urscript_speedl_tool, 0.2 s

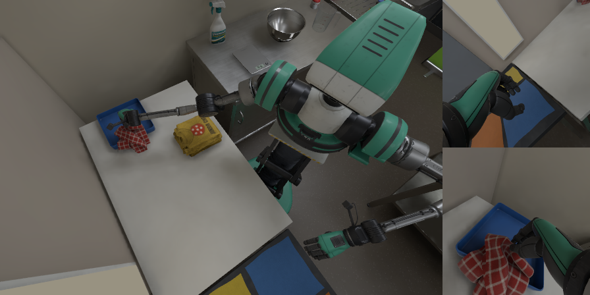R -456 1004 603, -20 98 -3, -57 -9 82, 0, tips 17 41 125, 20 54 126, 4 48 126, -13 47 122, -28 49 109. L 400 907 30, -24 97 -8, 92 25 29, 29, tips 15 -25 124, 21 -68 126, 4 -69 125, -13 -69 122, -27 -70 109. Base. Camera 1916, 5 90 43, 100 -5 0

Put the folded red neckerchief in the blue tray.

speedl(in_tool([-0.002, -0.010, 0.036, 0.16, 0.07, 0.09]), a=5) # right
rq_move(255) # right
set_thumb([0.000, 0.000, 0.000]) # right
set_index([0.000, 0.000, 0.000]) # right
set_middle([0.000, 0.000, 0.000]) # right
set_ring([0.000, 0.000, 0.000]) # right
set_little([0.000, 0.000, 0.000]) # right
speedl(in_tool([0.000, 0.000, 0.000, 0.00, 0.00, 0.00]), a=5) # left
rq_move(178) # left
set_thumb([0.000, 0.000, 0.000]) # left
set_index([0.000, 0.000, 0.000]) # left
set_middle([0.000, 0.000, 0.000]) # left
set_ring([0.000, 0.000, 0.000]) # left
set_little([0.000, 0.000, 0.000]) # left
set_base([0.000, 0.000, 0.00])
